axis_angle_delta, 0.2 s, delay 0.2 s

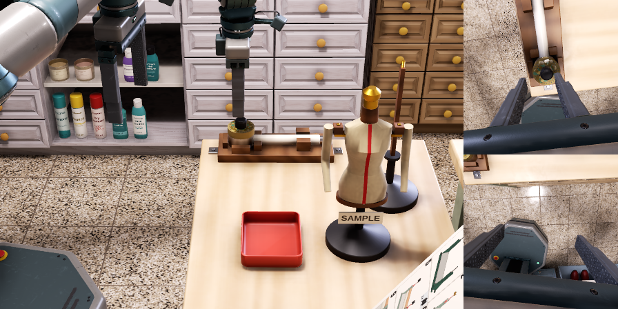R 503 -142 256, 0 0 -100, 0 -100 0, 128. L 649 113 113, 0 0 -100, 20 -98 0, 50. Camera 958 -1268 924, -19 81 -55, 98 22 -2

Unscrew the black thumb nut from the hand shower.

right position: 0.0 0.0 0.0; rotation: -0.18 -0.98 0.04 0.1
left position: 0.5 -0.9 -1.1
